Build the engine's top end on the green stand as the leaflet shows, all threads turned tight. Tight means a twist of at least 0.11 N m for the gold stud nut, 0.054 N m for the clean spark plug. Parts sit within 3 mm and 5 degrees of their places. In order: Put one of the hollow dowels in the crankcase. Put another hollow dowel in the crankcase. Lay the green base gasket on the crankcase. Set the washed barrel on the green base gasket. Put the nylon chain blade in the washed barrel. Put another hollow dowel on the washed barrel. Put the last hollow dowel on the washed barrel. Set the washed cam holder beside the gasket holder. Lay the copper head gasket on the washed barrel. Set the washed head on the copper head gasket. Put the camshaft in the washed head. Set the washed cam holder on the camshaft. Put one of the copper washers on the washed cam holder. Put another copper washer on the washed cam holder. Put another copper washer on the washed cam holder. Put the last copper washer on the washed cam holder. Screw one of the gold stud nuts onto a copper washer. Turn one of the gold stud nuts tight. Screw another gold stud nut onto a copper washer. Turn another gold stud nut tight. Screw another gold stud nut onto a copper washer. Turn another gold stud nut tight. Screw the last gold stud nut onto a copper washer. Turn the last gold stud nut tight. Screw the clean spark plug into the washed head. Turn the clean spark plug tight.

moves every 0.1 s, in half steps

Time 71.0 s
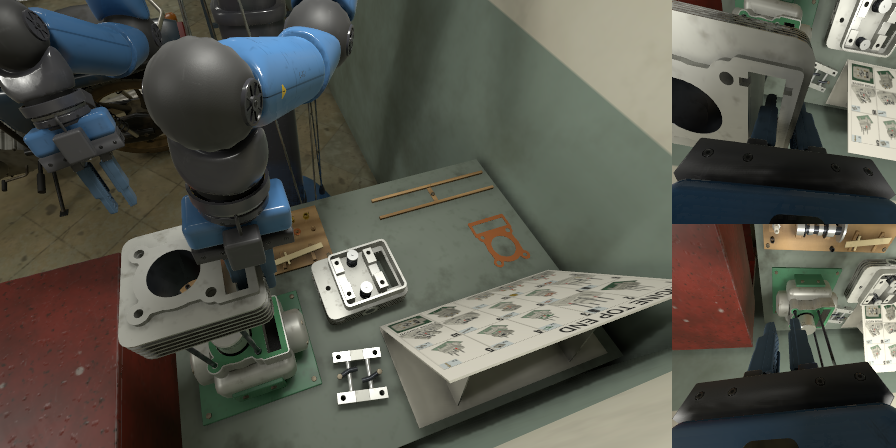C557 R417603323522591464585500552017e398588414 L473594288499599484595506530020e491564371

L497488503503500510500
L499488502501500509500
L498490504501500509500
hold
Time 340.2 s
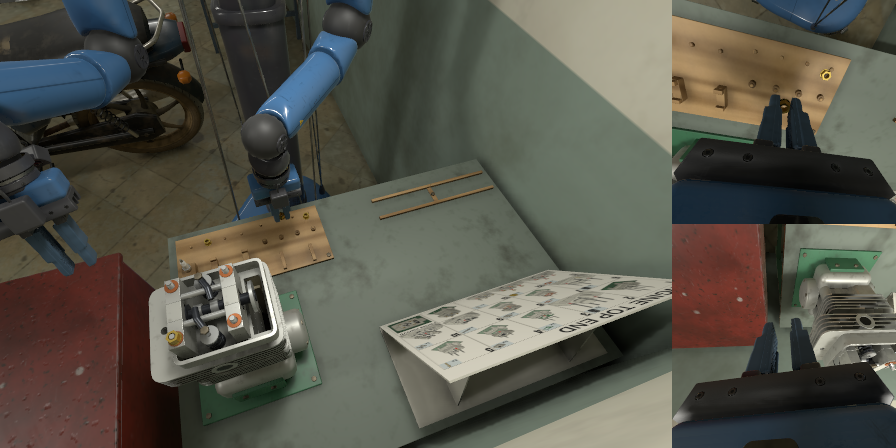C557 R405610301522591464585500552020e397587396 L466656354499600500593501537012e503589426

L486440449499464502500
L485440451499464502500
L485438451498466504500
L486438449497466503500
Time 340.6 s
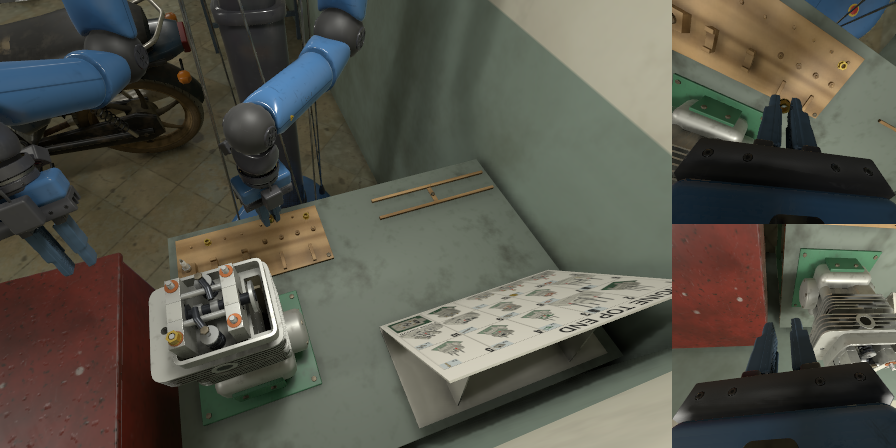C557 R405610301522591464585500552020e397587396 L463642343497600498580503561012e499588417

L484438448497464503500
L484436448497464503500
L486434449497466503500
L488434450497466503500
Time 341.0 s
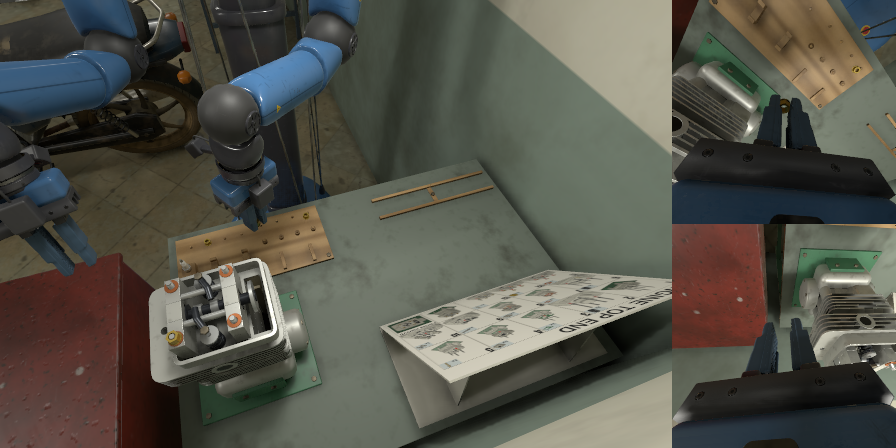C557 R405610301522591464585500552020e397587396 L460628331496600495560507580012e495586407

L488434450497466503500
L488434450497466503500
L490436451498464504500
L490438451498464504500
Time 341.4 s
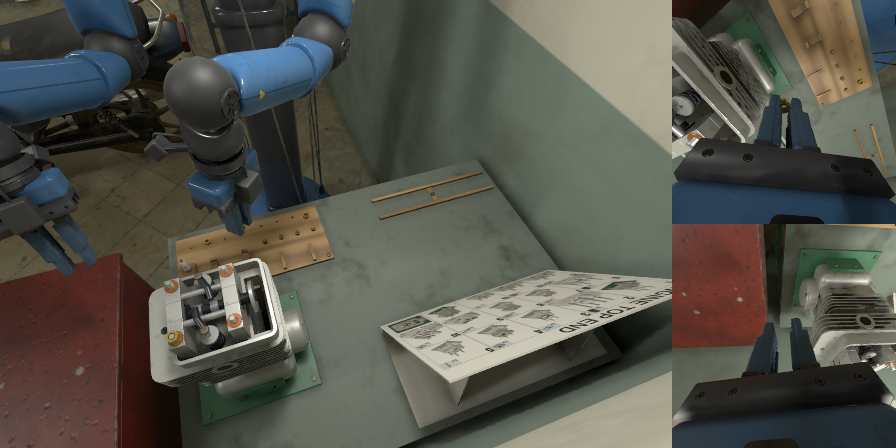C557 R405610301522591464585500552020e397587396 L458613320495600492536509593012e490581396

L491442449499466502500
L493446448501466503500
L498454445504464502500
L502464442505466498500
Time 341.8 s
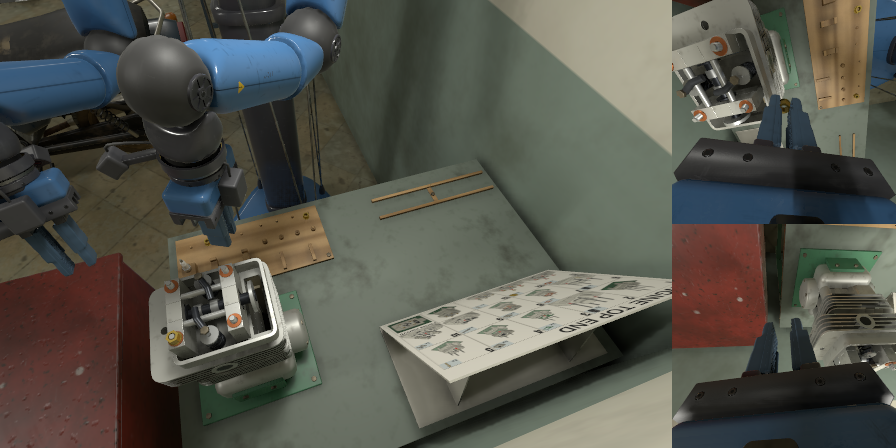C557 R405610301522591464585500552020e397587396 L457602308497600493509508599012e486574383

L506474444508468497500
L508484447510470497500
L509492461508478497500
L507498477505488498500
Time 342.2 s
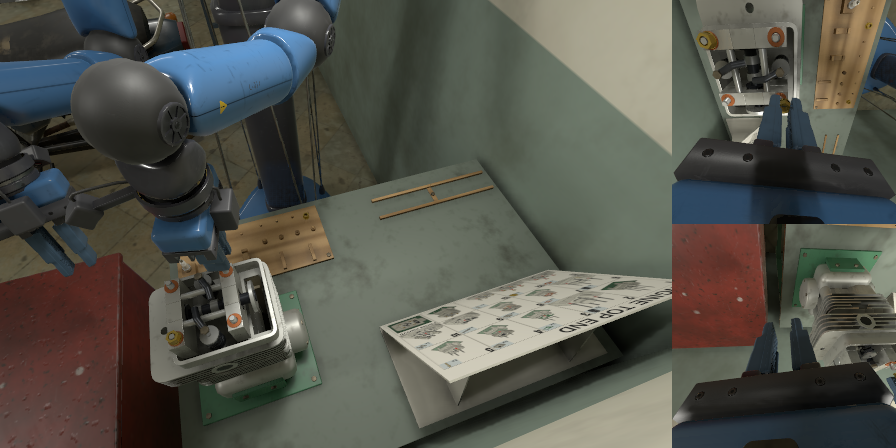C557 R405610301522591464585500552020e397587396 L458600297500600499490501599012e484564371

L506498491503494499500
L503498499
hold
hold
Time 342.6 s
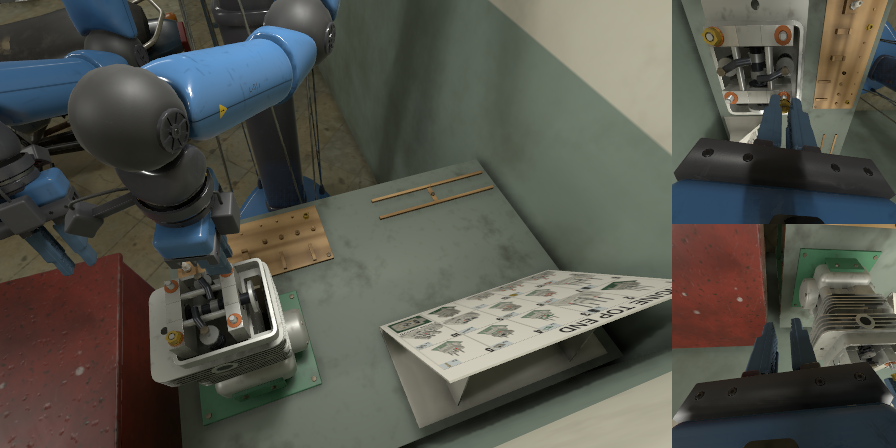C557 R405610301522591464585500552020e397587396 L459600297500600500488500599012e484563369

L500506500
L500512500
L500514500
L500510500
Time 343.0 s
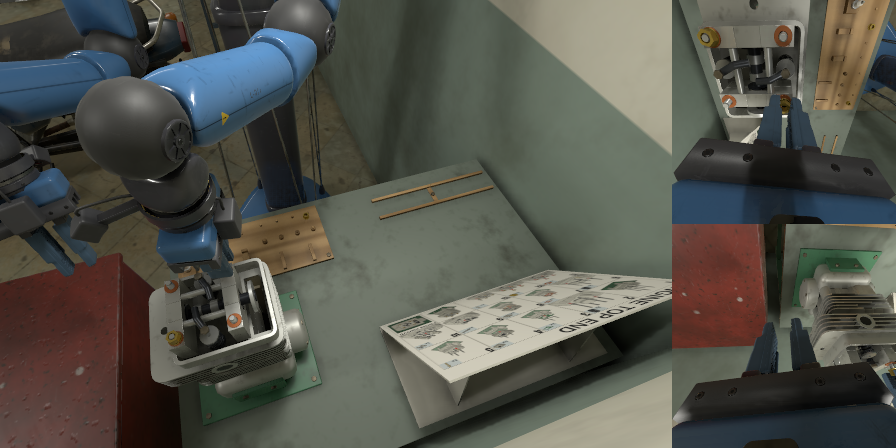C557 R405610301522591464585500552020e397587396 L459602297501600500488500599012e484563370

L500508500
L500506500
hold
hold
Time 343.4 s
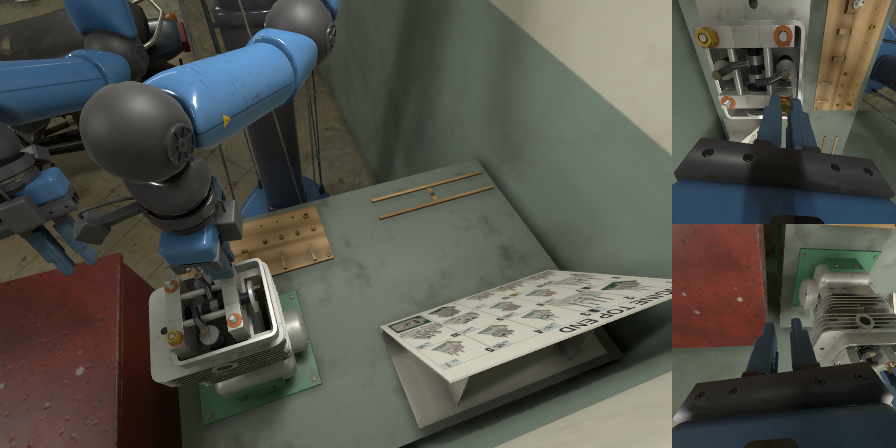C557 R405610301522591464585500552020e397587396 L459603297500600500488500599012e484563370

L500502500500546500500
L500502500500592500500
L500502500500606500500
L500502500500608500500
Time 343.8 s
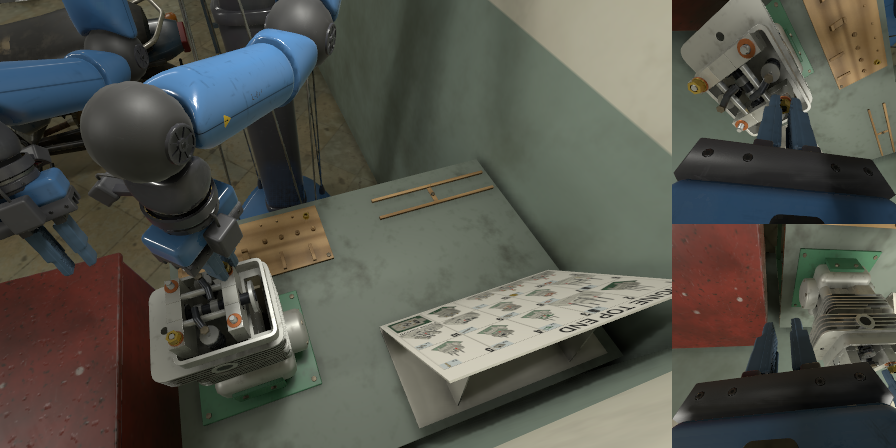C557 R405610301522591464585500552020e397587396 L459603297500600500541500591012e484563370

L498502499500610500500
L498502499500610500500
L498502499500610500500
L498502499500608500500
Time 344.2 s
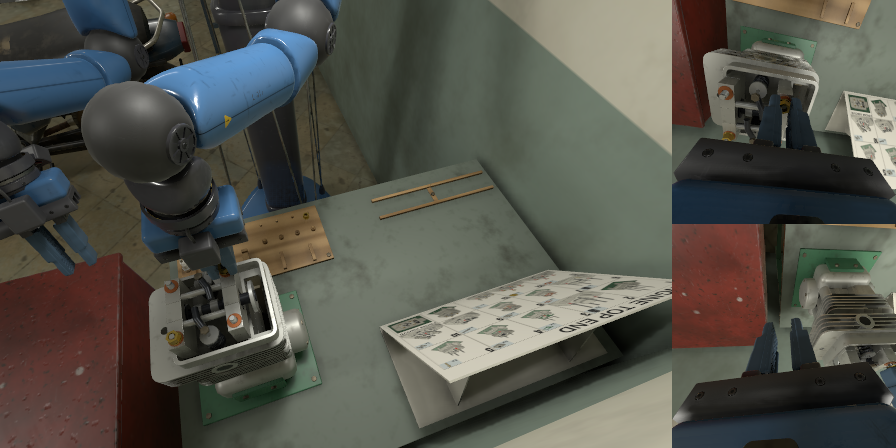C557 R405610301522591464585500552020e397587396 L459603297500600500598500520012e484563370

L498502499500608500500
L498502499500610500500
L498502499501610498500
L498502499501608498500
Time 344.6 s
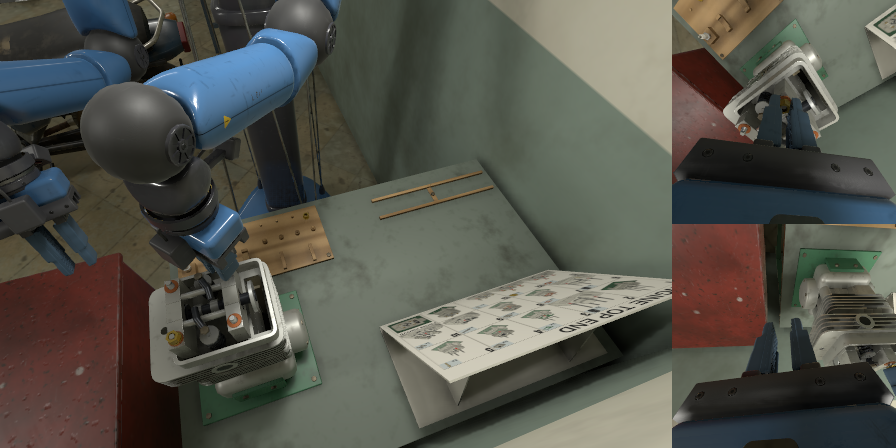C557 R405610301522591464585500552020e397587396 L459603297500600500581500442012e484563370

L498502499500610500500
L498502499500610500500
L498502499500608500500
L498502499500610500500
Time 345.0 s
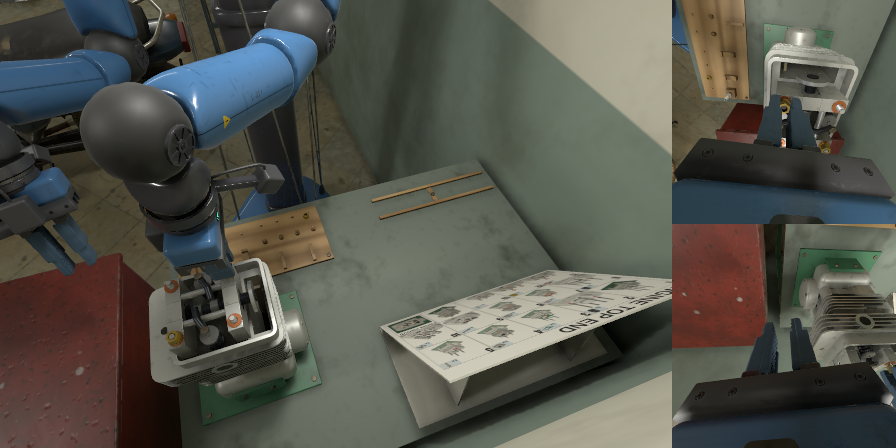C557 R405610301522591464585500552020e397587396 L459603297500600500522500403012e484563370

L497502501500610500500
L497502501500610500500
L497502501500610500500
L497500501500608500500
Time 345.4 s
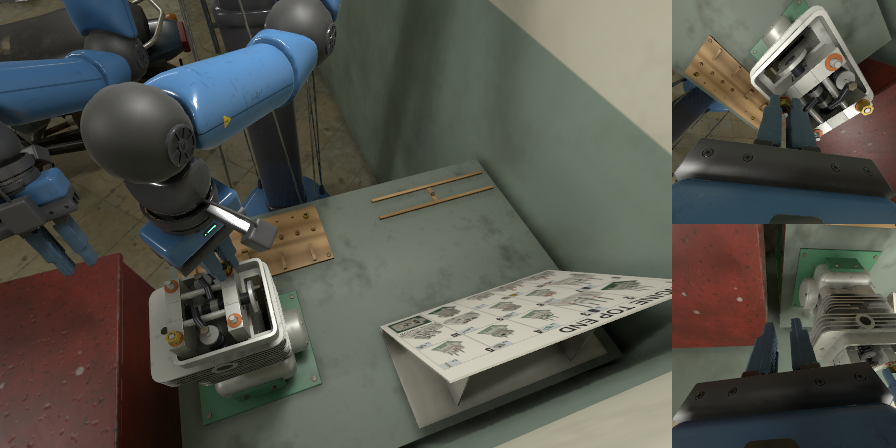C557 R405610301522591464585500552020e397587396 L459603297500600500443500418012e484563370

L497500501500608500500
L497500501500610500500
L497500501500610500500
L497500501500602500500
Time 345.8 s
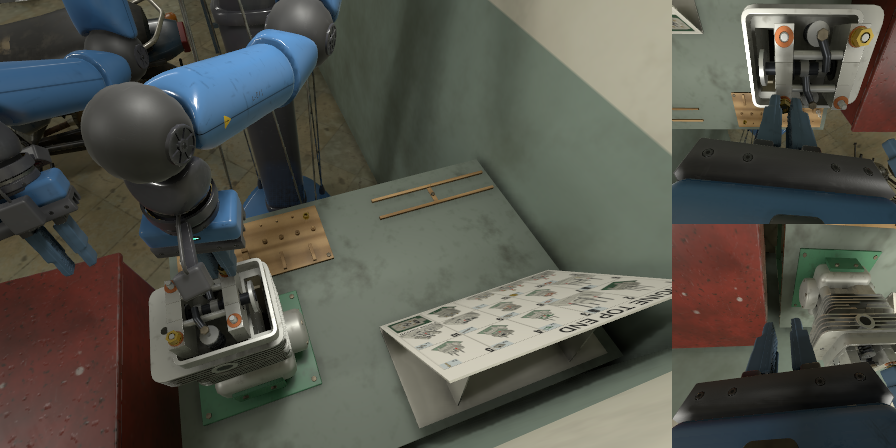C557 R405610301522591464585500552020e397587396 L459603297500600500400500496012e484564370

L497500501500562500500
L497500501500522500500
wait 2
L497500501500500500510
L497500501500500500507
hold
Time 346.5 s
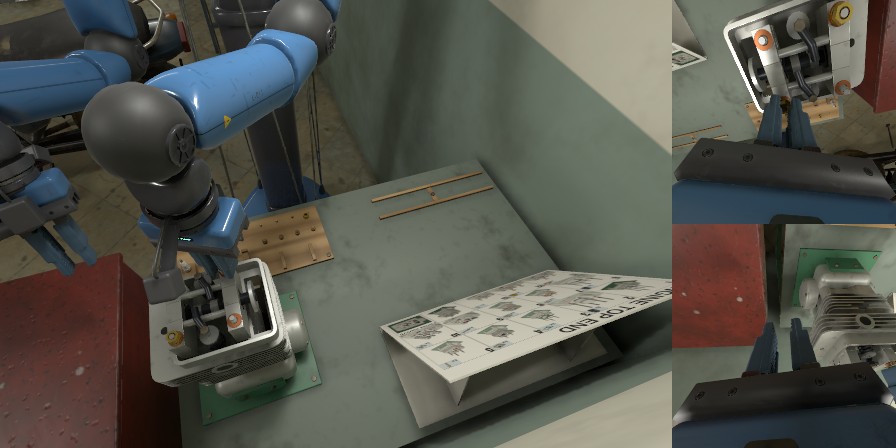C557 R405610301522591464585500552020e397587396 L459603297500600500401500515012e484564370

hold
hold
hold
L502500501500492500500
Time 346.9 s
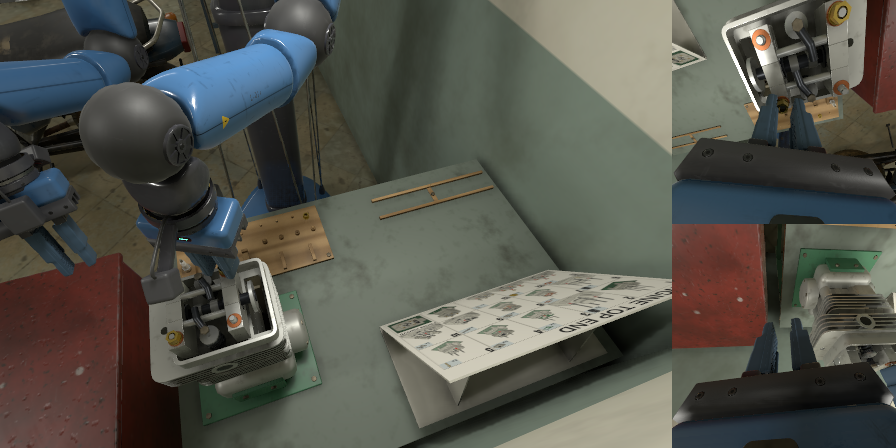C557 R405610301522591464585500552020e397587396 L458603297500600500401500515019e484564370

L502500501500454500500
L502498501500416500500
L500498500500400500500
L500500500500396500500
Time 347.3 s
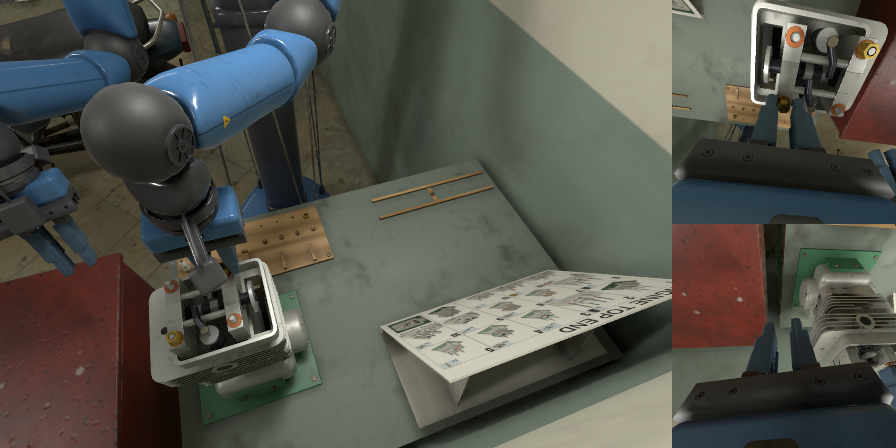C557 R405610301522591464585500552020e397587396 L459603297500600500407500463019e484563370

L500500500500394500500
L500498500500394500500
L500498500500396500500
L500500500500396500500
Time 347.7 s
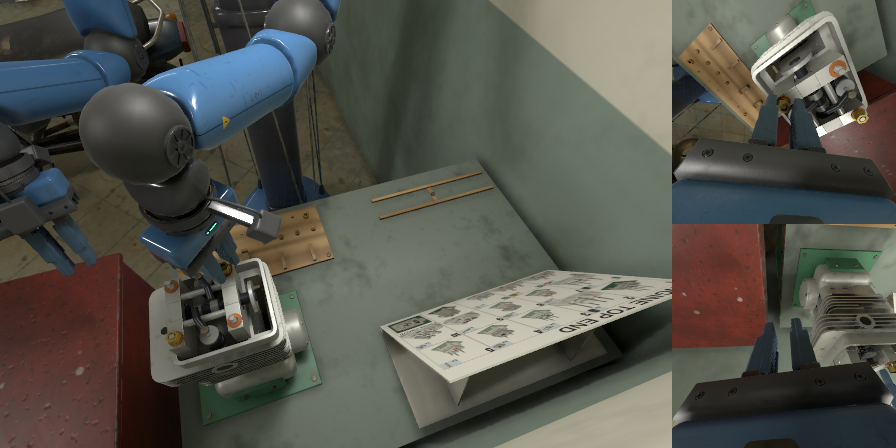C557 R405610301522591464585500552020e397587396 L459603297500600500463500407019e484563370

L500500500500396500500
L500498500500394500500
L500498500498394499500
L500500500498396499500
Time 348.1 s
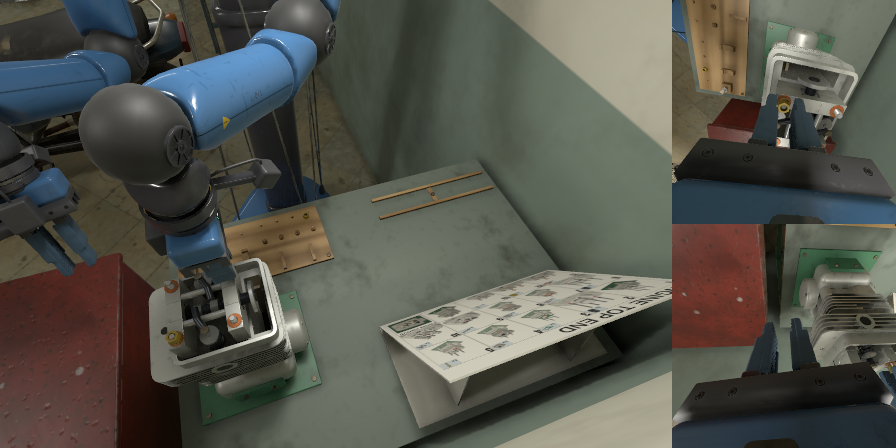C557 R405610301522591464585500552020e397587396 L459603297501600500542500409019e484563370

L499500502499396502500
L500498500499394502500
L502498501500394500500
L500500500500396500500
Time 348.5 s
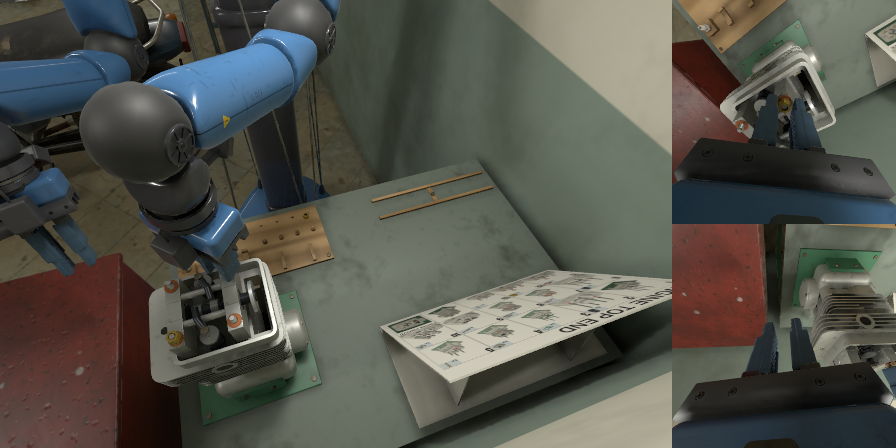C557 R405610301522591464585500552020e397587396 L459603297500600500595500467019e484563370

L500500500500396500500
L500498500500396500500
L500498500499396502500
L500500500499396502500
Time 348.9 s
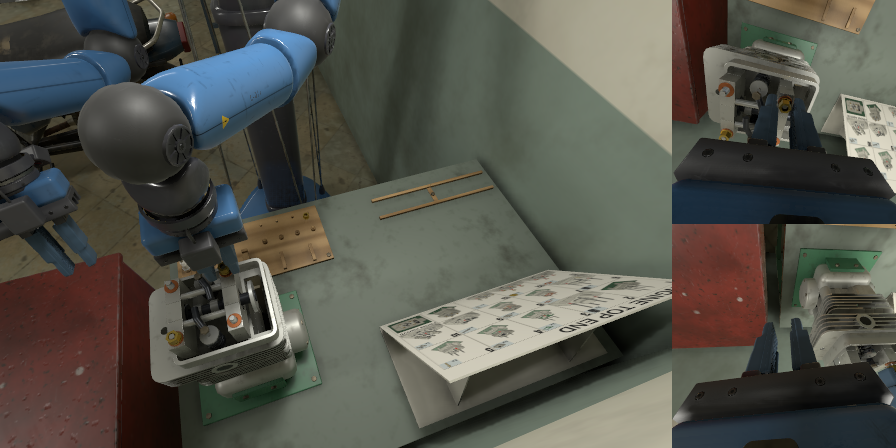C557 R405610301522591464585500552020e397587396 L459603296501600500593500536019e484563370

L502500501500394500500
L500498500500394500500
L499498502500396500500
L499500502500396500500
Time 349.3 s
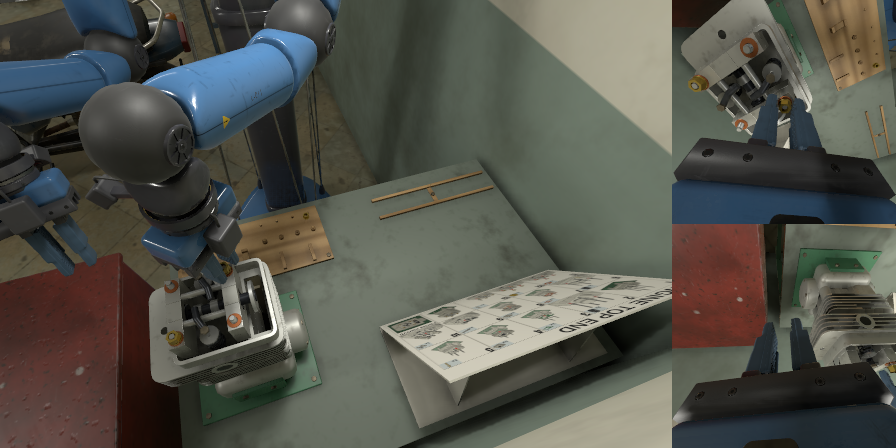C557 R405610301522591464585500552020e397587396 L459603297500600500529500596019e484563370

L500500500500396500500
L500500500500402500500
L500498500500440500500
L500498500500480500500
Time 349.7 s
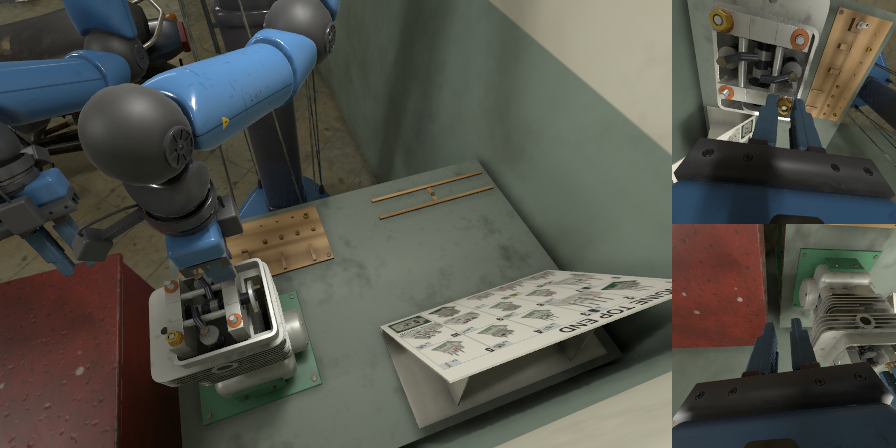C557 R405610301522591464585500552020e397587396 L459603297500600500465500594019e484563370

hold
hold
L500500500498500499489
hold
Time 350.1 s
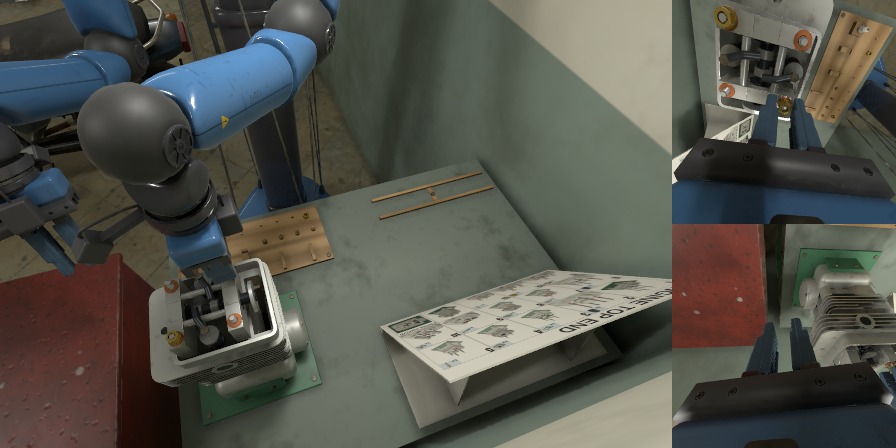C557 R405610301522591464585500552020e397587396 L459603296501600500463500593019e484563370

hold
hold
hold
hold
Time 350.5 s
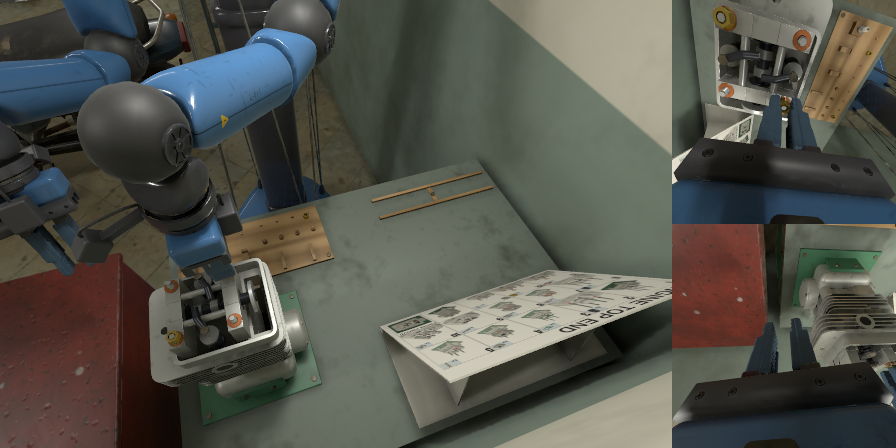C557 R405610301522591464585500552020e397587396 L459603297501600500463500593012e484563370

L502500501500508500500
L502500501500546500495
L502500501500584500500
L502500501500600500500
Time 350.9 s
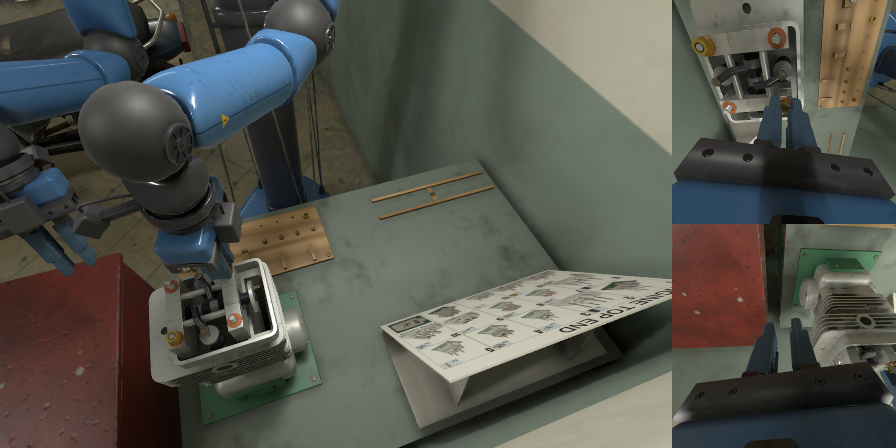C557 R405610301522591464585500552020e397587396 L459603297500600499506500600012e484564370

L501500498500604500500
L501500498500606500500
L501500498500606500500
L501500498501604498500
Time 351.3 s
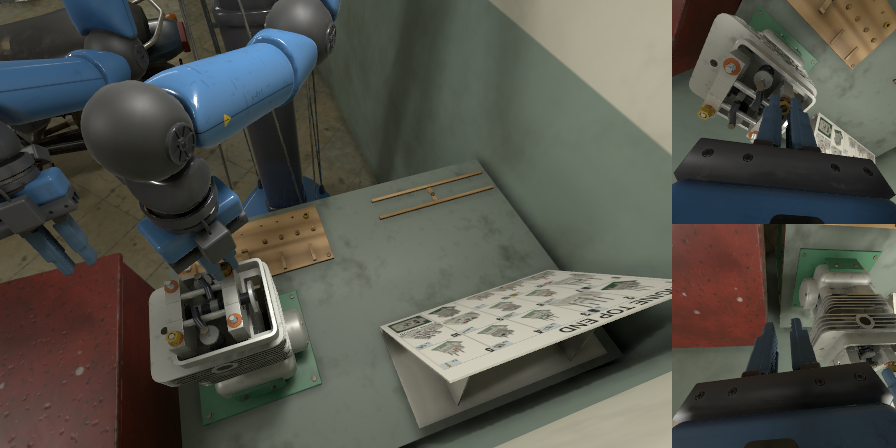C557 R405610302522591464585500552020e397587396 L459603297500600500576500565012e484564370

L501500498501604498500
L502500496500606500500
L502500496500606500500
L500500496500604500500
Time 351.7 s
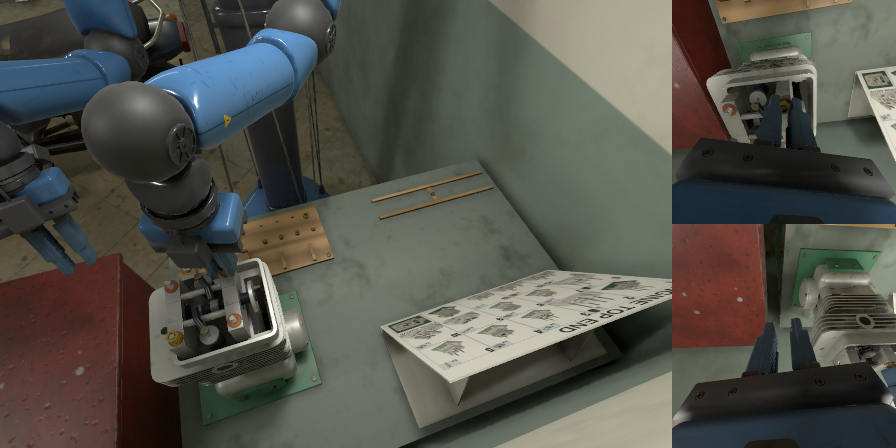C557 R405610302522591464585500552020e397587396 L459603297500600500599500490012e484563370

L500500496500604500500
L499500497500606500500
L499500497500606500500
L497500497500604500500
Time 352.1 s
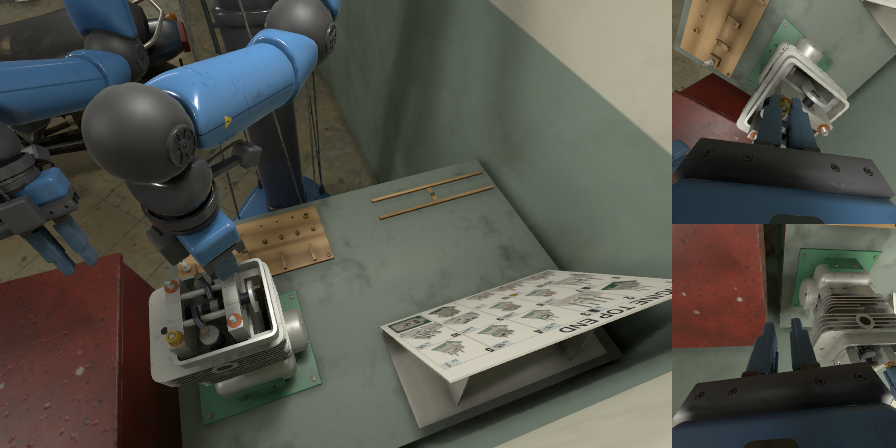C557 R405610301522591464585500552020e397587396 L459603297500600501561500421012e484563370

L497500497500604500500
L497500497499606502500
L496500498499606502500
L496500498500604500500
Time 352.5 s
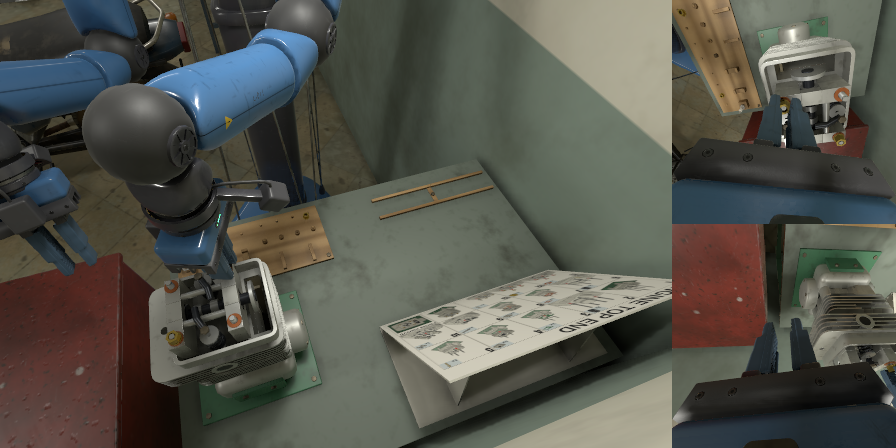C557 R405610301522591464585500552020e397587396 L459603297500600500486500401012e484563370

L496500498500606500500
L496500498500606500500
L497500501500604500500
L497500501499606502500
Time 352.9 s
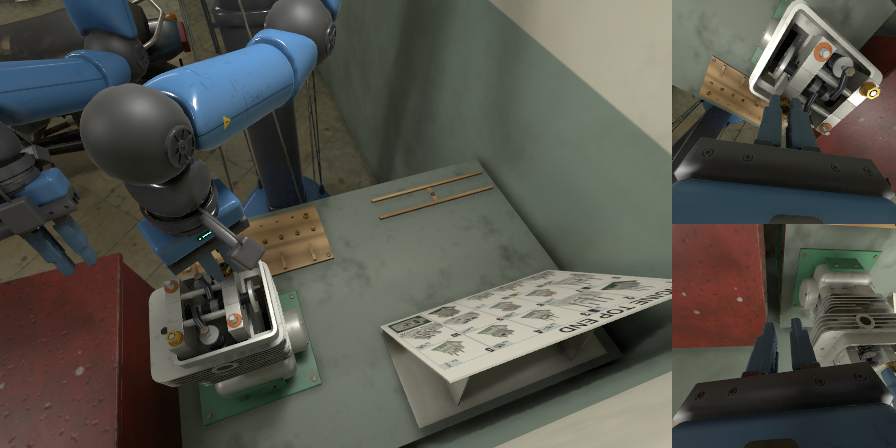C557 R405610301522591464585500552020e397587396 L459603296501600500419500442012e484563370

L497500501500606500500
L497500501500606500500
L497500501500598500500
L499500502500560500500
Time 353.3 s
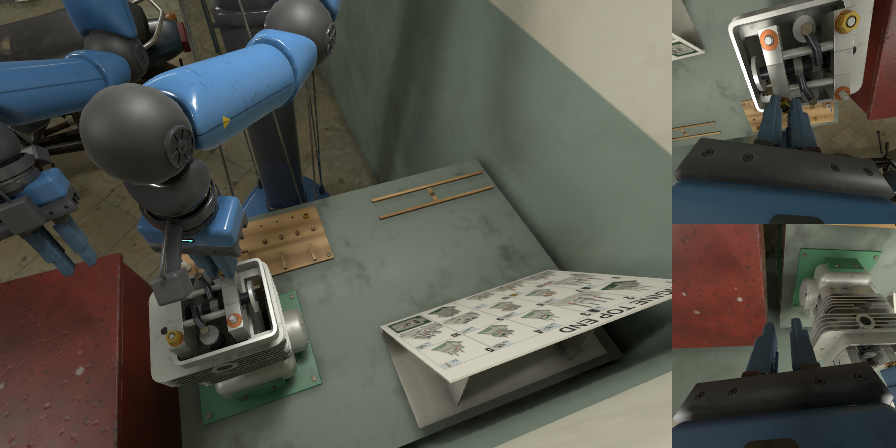C557 R405610301522591464585500552020e397587396 L459603296501600499401501512012e484563370

hold
hold
hold
L499500502502500501510
L499500502502500501507
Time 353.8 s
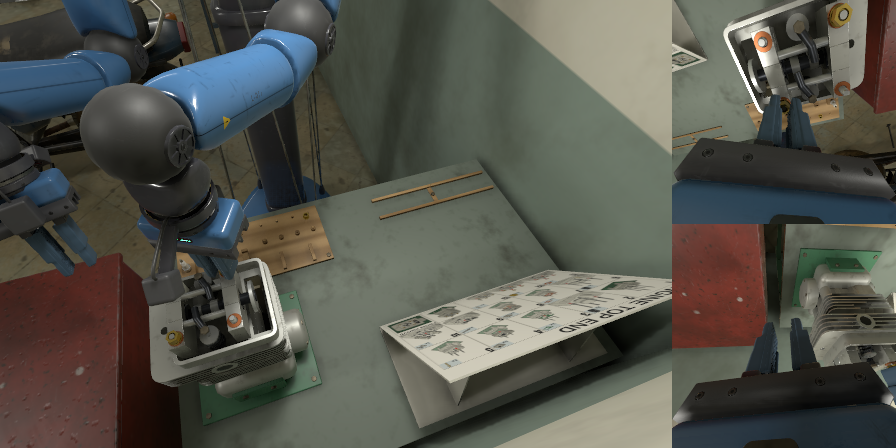C557 R405610301522591464585500552020e397587396 L459603296500600500401500516012e484563370

L499500502500500500500
hold
hold
hold
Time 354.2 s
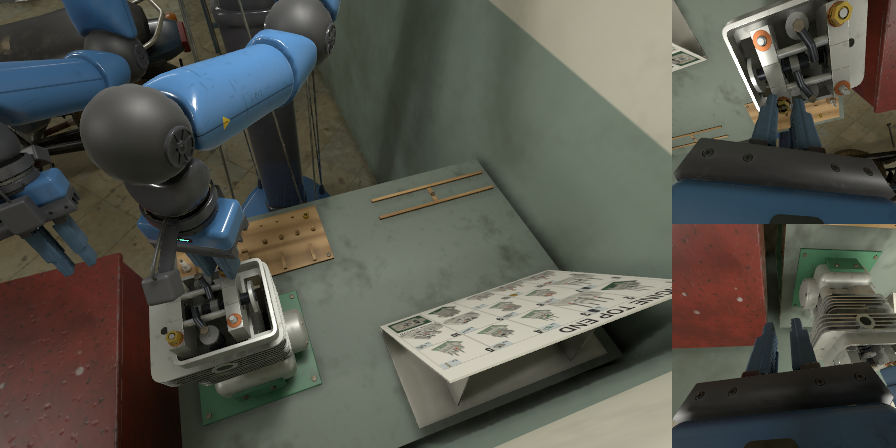C557 R405610301522591464585500552020e397587396 L459603297500600500401500516019e484563370

L500498500500476500500
L500500500500432500500
L500500500500404500500
L500498500500398500500
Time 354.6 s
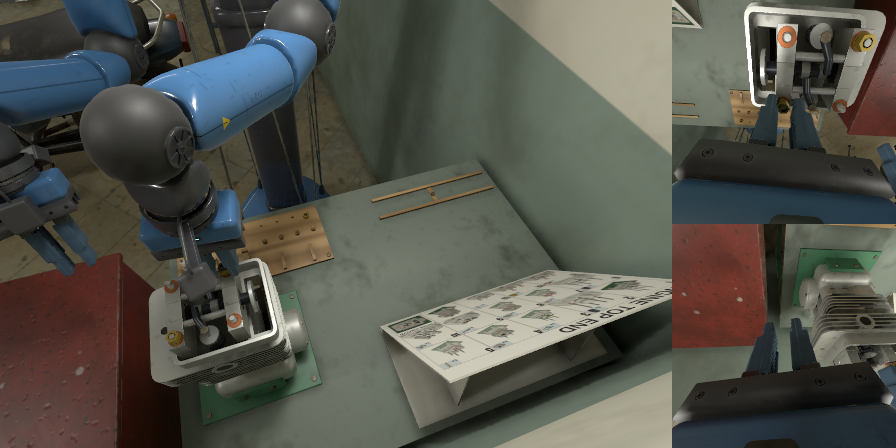C557 R405610301522591464585500552020e397587396 L459603297500600500404500472019e484563370

L502498501500396500500
L502500501500394500500
L500500500500394500500
L500500500498396499500
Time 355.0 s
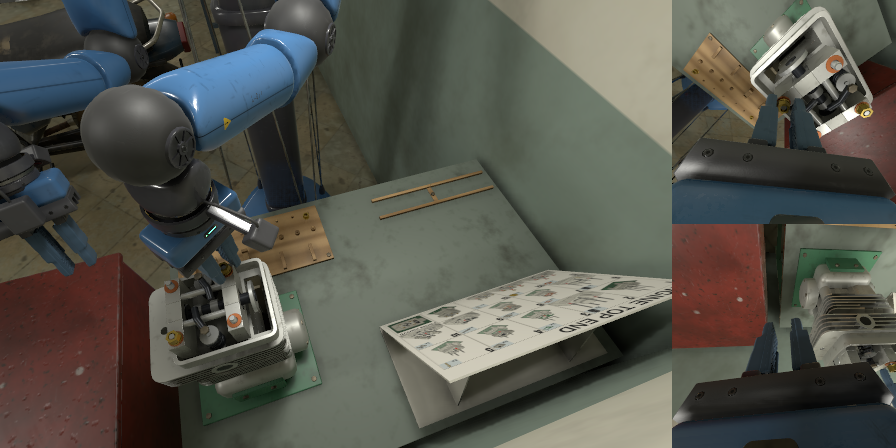C557 R405610301522591464585500552020e397587396 L459603297500600500445500417019e484563370

L499500502498396499500
L499500502499396502500
L500498500499396502500
L502498501500394500500
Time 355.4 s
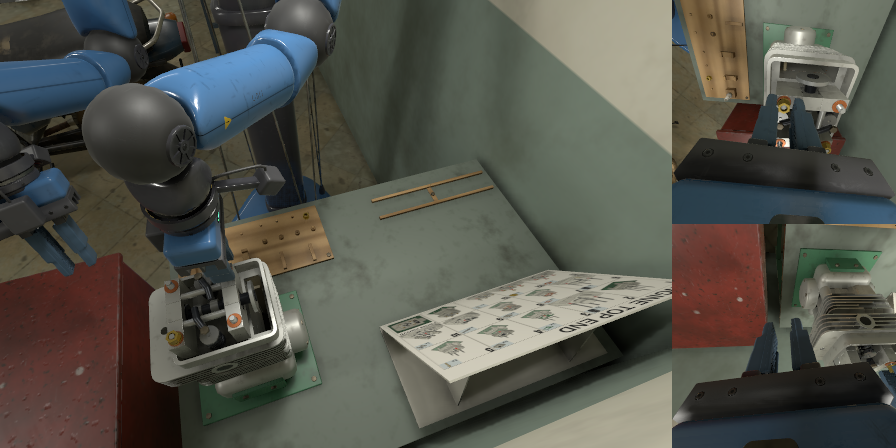C557 R405610301522591464585500552020e397587396 L459603297500600500531500405019e484564370

L502498501500394500500
L500500500500396500500
L499500502500396500500
L499500502500396500500
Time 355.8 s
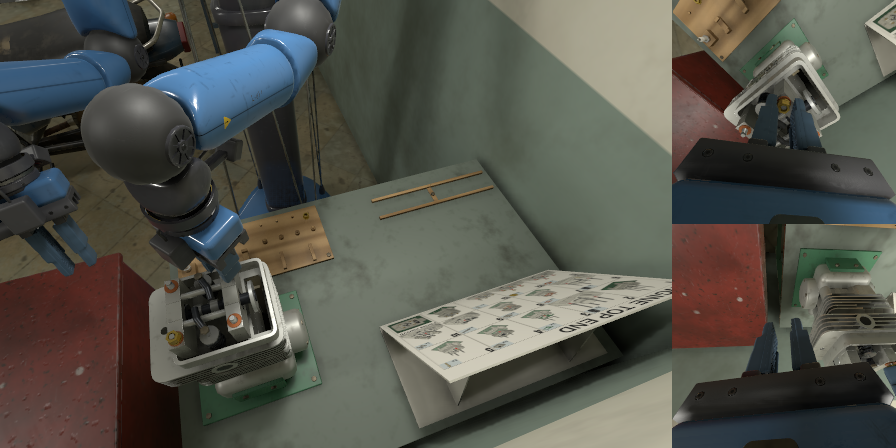C557 R405610301522591464585500552020e397587396 L459603297501600500590499457019e484564370

L500500500499394502500
L500498500499396502500
L502498501500396500500
L502500501500396500500
